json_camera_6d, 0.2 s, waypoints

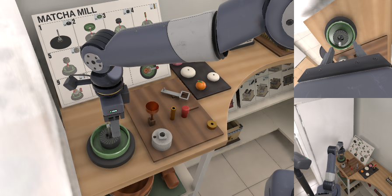R -89 64 627, -1 70 71, -27 -69 67, 61. Camera 596, 1 -70 -71
{"arm": {"position": [-0.089, 0.064, 0.627], "rotation": [-0.962, 0.186, -0.198, -0.272, -0.690, 0.671], "gripper": 0.061}}

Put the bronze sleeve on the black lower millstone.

{"arm": {"position": [-0.041, 0.028, 0.627], "rotation": [-0.983, 0.121, -0.138, -0.183, -0.698, 0.693], "gripper": 0.035}}
